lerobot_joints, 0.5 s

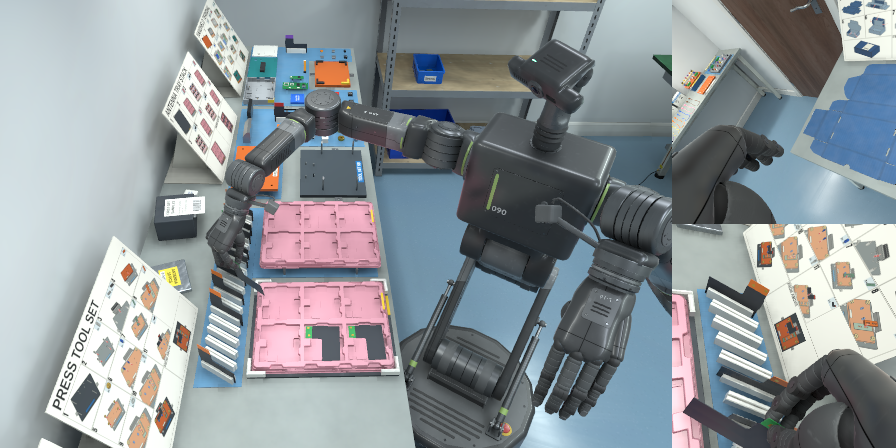R joints 104 85 -108 85 90 -54 10, 454 -553 133, -11 8 -99, 98 -14 -12, 0, tips 15 41 124, 23 52 125, 6 52 125, -10 40 57, -21 40 52. L joints 109 18 -52 56 56 -104 28, 606 166 488, 0 0 -100, -100 0 0, 96, tips 15 12 123, 21 -106 124, 4 -106 125, -13 -107 122, -28 -104 102. Torso joints 291. Base. Camera 1109 106 1095, -64 -37 -67, -53 85 4
{"right_j1.pos": 104.5, "right_j2.pos": 85.0, "right_j3.pos": -108.3, "right_j4.pos": 85.4, "right_j5.pos": 89.8, "right_j6.pos": -53.7, "right_j7.pos": 10.0, "right_grip.pos": 0, "right_thumb_x.pos": 15.1, "right_thumb_y.pos": 40.8, "right_thumb_z.pos": 123.6, "right_index_x.pos": 23.2, "right_index_y.pos": 52.0, "right_index_z.pos": 125.2, "right_middle_x.pos": 6.0, "right_middle_y.pos": 52.4, "right_middle_z.pos": 124.8, "right_ring_x.pos": -9.9, "right_ring_y.pos": 40.1, "right_ring_z.pos": 57.5, "right_little_x.pos": -21.3, "right_little_y.pos": 40.0, "right_little_z.pos": 52.3, "left_j1.pos": 109.4, "left_j2.pos": 17.7, "left_j3.pos": -51.9, "left_j4.pos": 56.3, "left_j5.pos": 55.8, "left_j6.pos": -103.5, "left_j7.pos": 28.0, "left_grip.pos": 100, "left_thumb_x.pos": 15.1, "left_thumb_y.pos": 12.0, "left_thumb_z.pos": 123.1, "left_index_x.pos": 21.1, "left_index_y.pos": -105.7, "left_index_z.pos": 124.2, "left_middle_x.pos": 4.0, "left_middle_y.pos": -106.2, "left_middle_z.pos": 125.3, "left_ring_x.pos": -12.5, "left_ring_y.pos": -106.9, "left_ring_z.pos": 121.5, "left_little_x.pos": -28.1, "left_little_y.pos": -104.4, "left_little_z.pos": 102.2, "t1.pos": 290.9, "forward.pos": 0.0, "left.pos": 0.0, "turn_left.pos": 0.0}

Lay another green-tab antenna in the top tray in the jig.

{"right_j1.pos": 104.1, "right_j2.pos": 67.6, "right_j3.pos": -112.6, "right_j4.pos": 75.8, "right_j5.pos": 95.6, "right_j6.pos": -69.1, "right_j7.pos": 42.6, "right_grip.pos": 0, "right_thumb_x.pos": 16.2, "right_thumb_y.pos": 52.1, "right_thumb_z.pos": 119.3, "right_index_x.pos": 22.7, "right_index_y.pos": 46.4, "right_index_z.pos": 123.1, "right_middle_x.pos": 5.4, "right_middle_y.pos": 47.6, "right_middle_z.pos": 122.0, "right_ring_x.pos": -9.9, "right_ring_y.pos": 42.8, "right_ring_z.pos": 55.8, "right_little_x.pos": -21.3, "right_little_y.pos": 41.0, "right_little_z.pos": 51.3, "left_j1.pos": 109.5, "left_j2.pos": 17.6, "left_j3.pos": -51.9, "left_j4.pos": 56.4, "left_j5.pos": 55.9, "left_j6.pos": -103.6, "left_j7.pos": 28.1, "left_grip.pos": 100, "left_thumb_x.pos": 15.1, "left_thumb_y.pos": 12.0, "left_thumb_z.pos": 123.1, "left_index_x.pos": 21.1, "left_index_y.pos": -105.7, "left_index_z.pos": 124.2, "left_middle_x.pos": 4.0, "left_middle_y.pos": -106.2, "left_middle_z.pos": 125.3, "left_ring_x.pos": -12.5, "left_ring_y.pos": -106.9, "left_ring_z.pos": 121.5, "left_little_x.pos": -28.1, "left_little_y.pos": -104.4, "left_little_z.pos": 102.2, "t1.pos": 290.6, "forward.pos": 0.0, "left.pos": 0.0, "turn_left.pos": 0.0}
